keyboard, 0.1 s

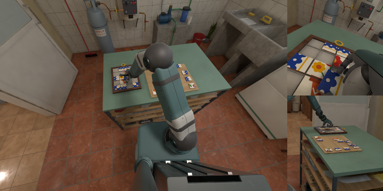R -158 682 577, -37 93 -2, -6 0 100, 29, tips 16 16 109, 17 76 107, 6 45 64. Base. Camera 723, 0 87 50, 100 0 0

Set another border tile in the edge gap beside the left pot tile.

> a19 f1 s7 q2 x15
